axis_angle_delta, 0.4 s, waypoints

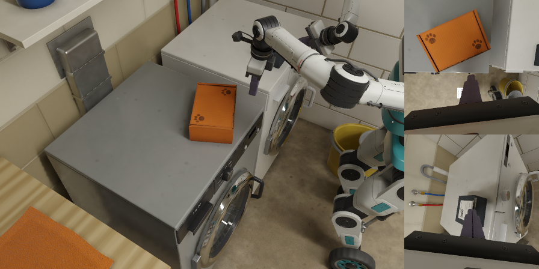R 487 -245 101, 68 -41 -61, -62 13 -78, 0. L 565 143 151, 7 -7 -99, -4 -100 7, 0. Base. Camera 415 1043 962, 23 -61 -75, -94 -34 -1

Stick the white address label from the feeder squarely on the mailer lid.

right position: 0.2 -0.2 0.3; rotation: 0.32 0.95 -0.03 1.6
left position: 0.1 0.0 -0.1; rotation: 0.20 0.98 0.02 0.1
base: 0.0 0.0 0.0
